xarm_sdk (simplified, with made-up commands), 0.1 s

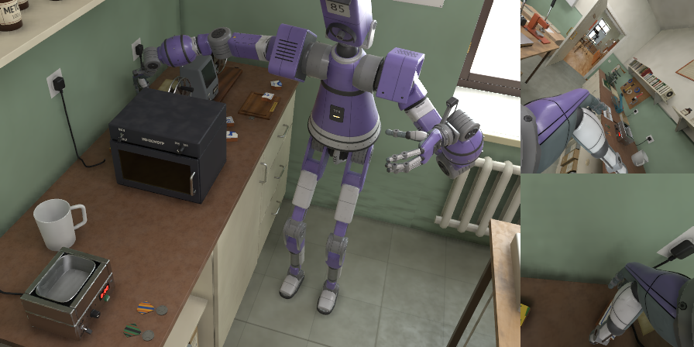R 73 -840 70, 0 9 -100, -40 -92 -8, 57, tips 15 -3 124, 15 96 125, 6 43 74, -10 40 66. L 437 256 421, 27 -95 -17, -95 -29 11, 96, tips 15 12 123, 21 -106 124, 4 -106 125, -13 -107 122. Base. Camera 1584 385 1205, -71 -31 -63, -43 90 4
right.set_servo_cartesian([73.1, -839.8, 70.0, -175.4, 1.8, -23.2])
right.set_gripper_position(506)
right.move_thumb(15.2, -2.8, 124.2)
right.move_index(15.2, 95.7, 125.3)
right.move_middle(6.3, 43.1, 74.4)
right.move_ring(-9.9, 40.4, 65.6)
left.set_servo_cartesian([436.5, 255.8, 421.3, 146.8, -78.3, -40.3])
left.set_gripper_position(850)
left.move_thumb(15.0, 12.0, 123.1)
left.move_index(21.1, -105.6, 124.2)
left.move_middle(4.0, -106.2, 125.3)
left.move_ring(-12.5, -106.9, 121.5)
base.move(0.0, 0.0, 0.0)

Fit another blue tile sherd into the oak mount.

right.set_servo_cartesian([38.8, -844.4, 66.5, -176.1, 1.3, -25.7])
right.move_index(15.3, 95.5, 125.2)
right.move_middle(6.3, 43.1, 74.5)
right.move_ring(-9.7, 41.0, 64.9)
left.set_servo_cartesian([436.7, 255.8, 420.8, 146.6, -78.3, -40.1])
base.move(-0.1, 0.1, 0.0)
